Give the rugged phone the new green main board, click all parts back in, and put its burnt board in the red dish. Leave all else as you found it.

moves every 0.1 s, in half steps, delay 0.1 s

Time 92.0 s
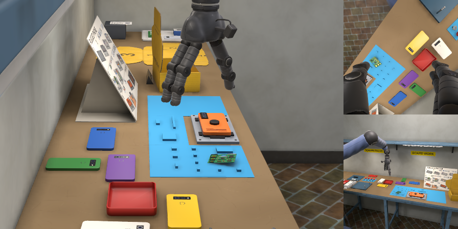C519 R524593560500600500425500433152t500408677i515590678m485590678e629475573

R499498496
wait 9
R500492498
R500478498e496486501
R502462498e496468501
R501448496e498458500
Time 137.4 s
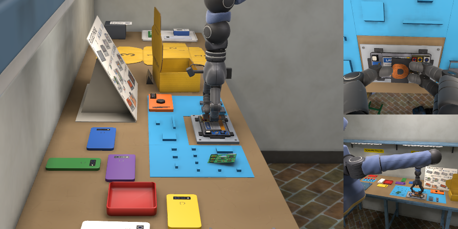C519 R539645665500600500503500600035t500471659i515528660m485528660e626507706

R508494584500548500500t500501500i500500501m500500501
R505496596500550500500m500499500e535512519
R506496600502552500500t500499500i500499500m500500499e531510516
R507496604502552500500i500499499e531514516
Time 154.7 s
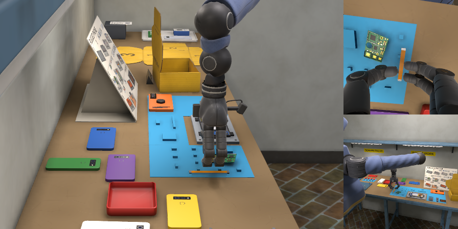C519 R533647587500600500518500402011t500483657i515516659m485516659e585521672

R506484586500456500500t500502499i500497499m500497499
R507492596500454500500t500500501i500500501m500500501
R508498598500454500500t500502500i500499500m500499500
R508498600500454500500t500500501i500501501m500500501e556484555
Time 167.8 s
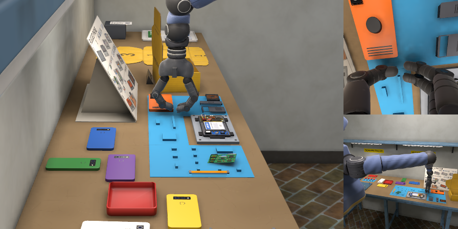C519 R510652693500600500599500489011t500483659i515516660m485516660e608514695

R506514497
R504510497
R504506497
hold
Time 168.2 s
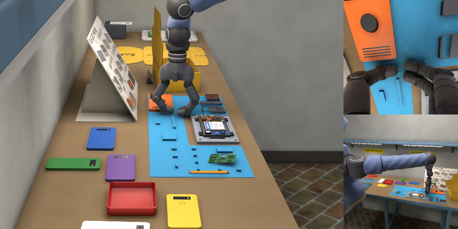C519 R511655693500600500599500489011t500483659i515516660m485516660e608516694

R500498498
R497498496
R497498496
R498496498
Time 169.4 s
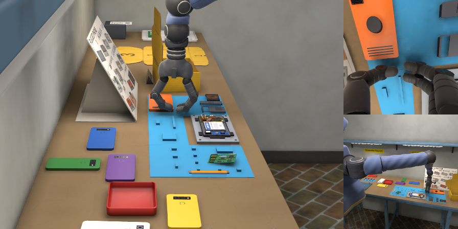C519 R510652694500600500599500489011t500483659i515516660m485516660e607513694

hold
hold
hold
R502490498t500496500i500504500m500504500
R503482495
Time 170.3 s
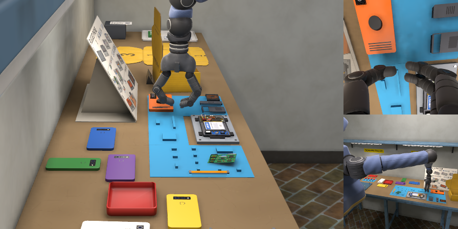C519 R514646689500600500600500493018t500479659i515520660m485519660e612509697

R566490436500488500500
R571496433500488500500
R569498434500490498500e529494518
R564498438500490498500
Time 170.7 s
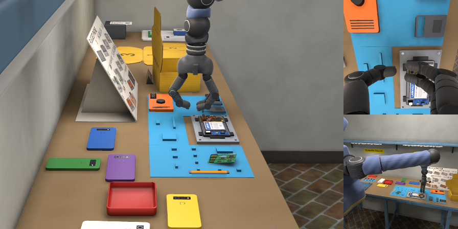C519 R528645676499600501600501501018t500479659i515520660m485520660e621507703

R551500446498490498500
R541504460498492498500
R525508476
R512510488
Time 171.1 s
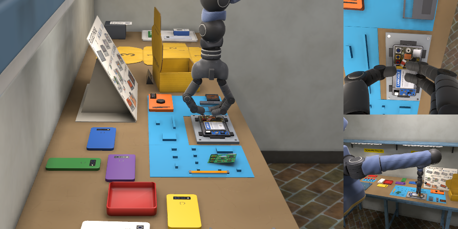C519 R537646668500600500600500506018t500479659i515520660m485520660e624507705

R505508495
R501504496500500500500
R502500498
hold
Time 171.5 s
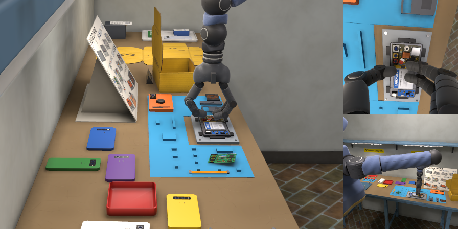C519 R537648667500600500600500506018t500479659i515520660m485520660e624508705

hold
hold
hold
R498496498t500506500i500495500m500495500
R494494499500504500500
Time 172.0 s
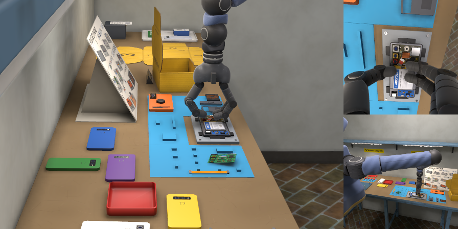C519 R537648667500600500600500506016t500480659i515519660m485519660e624508705

R488494502500530500500i500495500m500495500
R484496504500554500500t500501499i500499499m500499499e489514495
R486498504500542500500t500501500i500499500m500499500
R490496501500518500500t500500499i500498499m500499499
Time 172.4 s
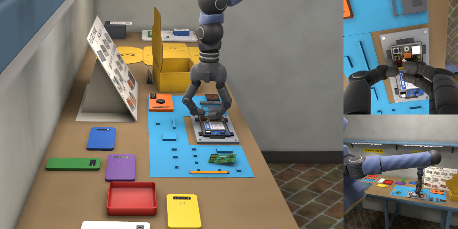C519 R534648668500600500598500480008t500485658i515515660m485515660e622509704

R494498501t500502499i500497499m500497499
Rt500500501i500499500m500499500
Rt500499501m500500501
Rt500499501i500501501
hold
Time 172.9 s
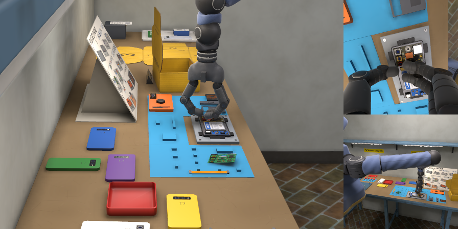C519 R533648669500600500598500478006t500485659i515513660m485514660e622509704

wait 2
R500504500
R500512500
R502512500
R502506500
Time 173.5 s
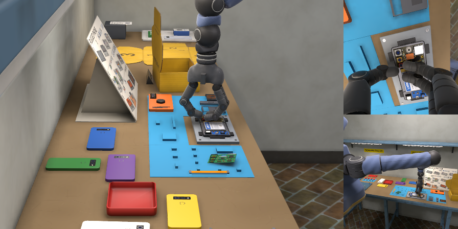C519 R533650669500600500598500478006t500485659i515514660m485514660e621511703

hold
hold
hold
R502498498
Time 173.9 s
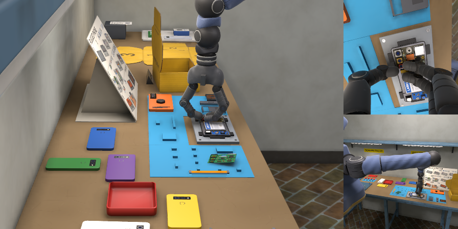C519 R533650669500600500598500478006t500485659i515513660m485514660e621511703

Rt500505500i500495500m500495500
hold
Rt500505500i500495500m500495500
Rt500501498i500499499m500500499
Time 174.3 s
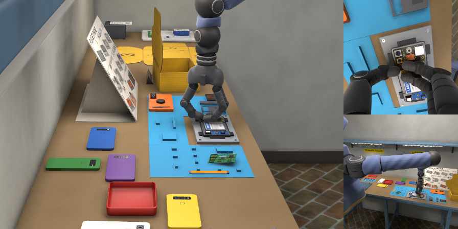C519 R533650669500600500598500478001t500487660i515512661m485509660e621511703

Rt500503497i500497498m500500499
Rm500499498
R502496498
R502494498t500504497i500496498
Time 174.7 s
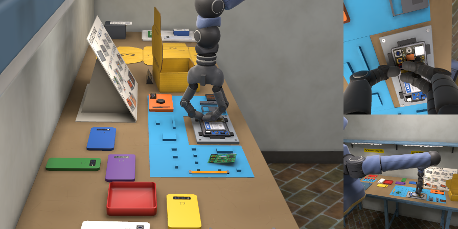C519 R533650669500600500598500478001t500487659i515512660m485509659e621511703

R502490498m500499500
R502486498t500504498
R502484498
R502484498
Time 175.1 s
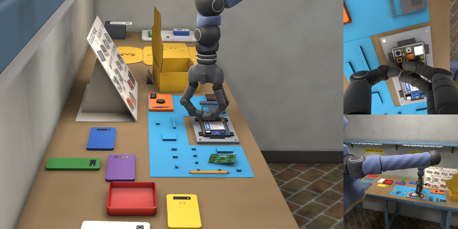C519 R533649669500600500598500478000t500488659i515513661m485508659e622510704

R501486496
hold
hold
hold
R496492501
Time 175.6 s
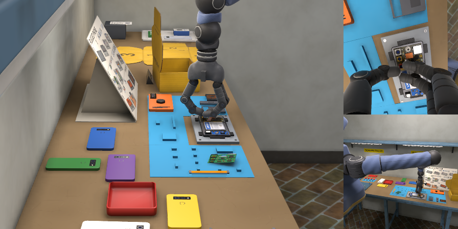C519 R533647669500600500598500478000t500488659i515513661m485508659e622509704

R491486505500502500500
R476484514502520500500
R459486524502542500500
R438490533500564500500e467516480
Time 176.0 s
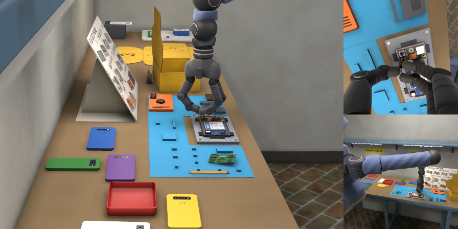C519 R528645672500600500593500464000t500488659i515513661m485508659e620510702

R425494543500576500500e456522472
R414496548502582500500e444532463
R410498551502584500500e437540456
R418510546502584502500e439546454
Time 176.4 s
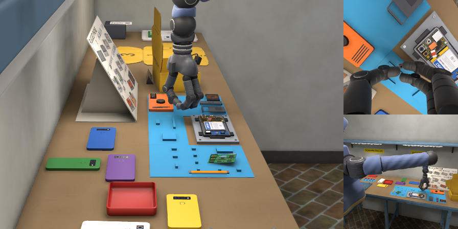C519 R510645683501600499558499418000t500488659i515513661m485508659e609515695

R433526538502582502500e445550453
R461536522502570502500
R485536510502554502500t500503499i500494497
R499524504502532502500
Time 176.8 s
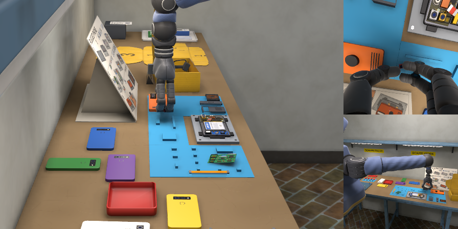C519 R500652689501600500510500401000t500488659i515513661m485508659e601524689

R502516498
R501506496
R501502496
hold
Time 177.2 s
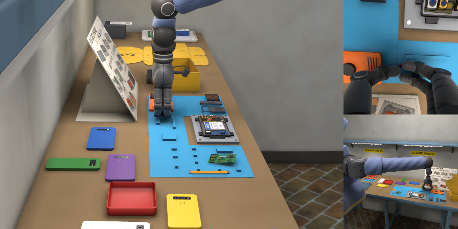C519 R500654689500600500505500400000t500487659i515512660m485508659e601526689

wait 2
Rt500502499i500497499
R502494498t500499500i500499500
R502488498t500498500i500502500m500502500
R504478497500498500500t500497500i500503500m500503500
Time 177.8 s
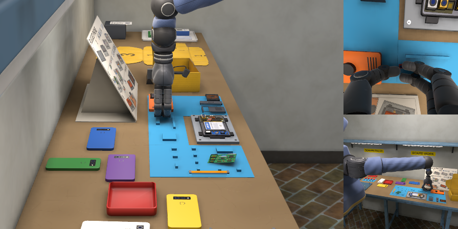C519 R500654689500600500505500400000t500487659i515512661m485508659e601526689

R511464492500484500500t500497500m500505501
R520454487500468500500m500505501
R545456474500454500500t500499499
R569468458500442500500i500500499
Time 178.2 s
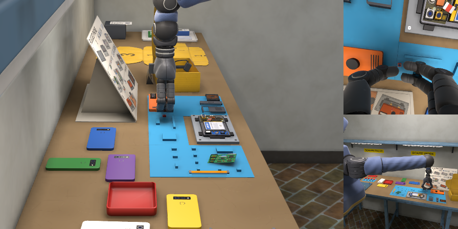C519 R503647687500600500521500402008t500484660i515515661m485513659e606519693

R588482449500436500500
R593492444500436500500e554474539
R593498444498436498500e549478533
R584498448498438498500e540484525
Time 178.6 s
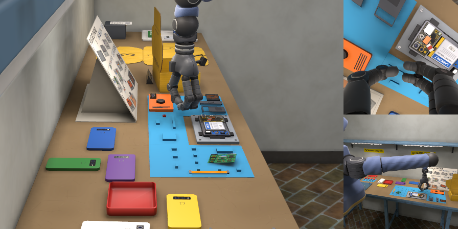C519 R521644676499600501562501422008t500484659i515515660m485514660e619513702

R571504456500446498500
R554502466500458498500
R533506479498478498500
R519510489
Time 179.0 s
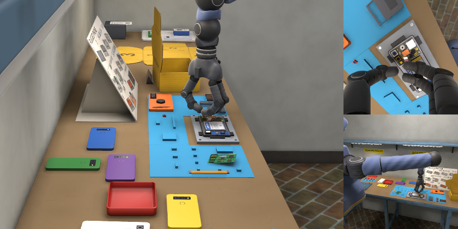C519 R534645668500600501586501449008t500484659i515515660m485514660e625511705

R507510495500500498500
R503506495
R501502496500500500500
hold
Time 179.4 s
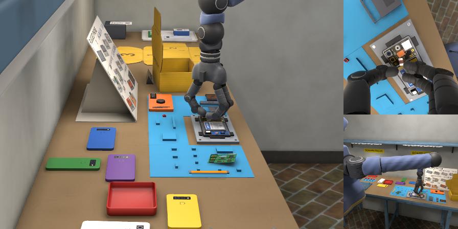C519 R535648668500600500586500449008t500484659i515515660m485514660e624513705

hold
hold
hold
R502502500500486500500
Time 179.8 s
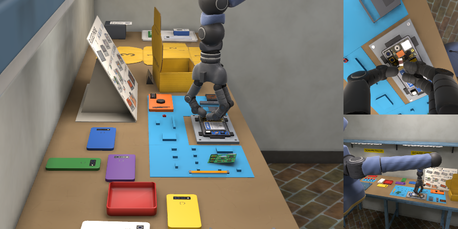C519 R535648668500600500586500449008t500484659i515515660m485514660e625513705

R506506499500476500500
R506508499500482500500
R504506497
R502504498
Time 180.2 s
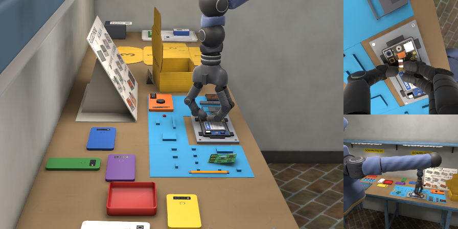C519 R536650668500600500591500460008t500484659i515515660m485514660e624513705

R502502498
R502500498
hold
hold
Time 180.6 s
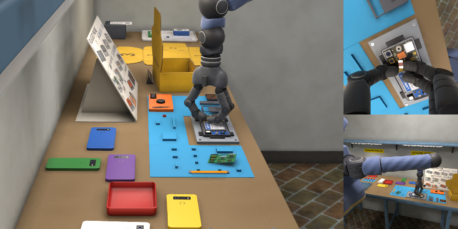C519 R536651668500600500591500459008t500484659i515515660m485514660e624514705

Rt500505500i500496500m500496500
Ri500495500
Rt500505500m500496500
Rt500499500i500500499m500495501
Rt500501499i500498499m500501500
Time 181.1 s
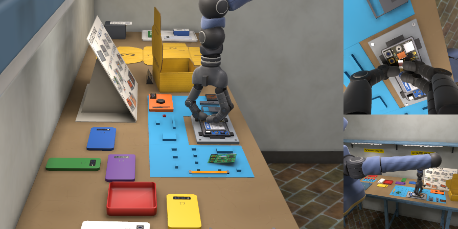C519 R536651668500600500591500459002t500487660i515513661m485509660e624514705

Rt500503497i500497498m500500499
Rt500504497m500500498
R502494498i500496498
R502492498
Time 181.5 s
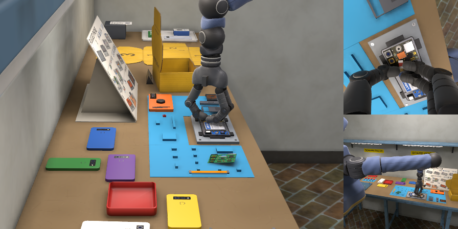C519 R536651668500600500591500459002t500487658i515513661m485509659e624514705

R502488498t500503499m500499500
R502486498
R500484498
R500484498
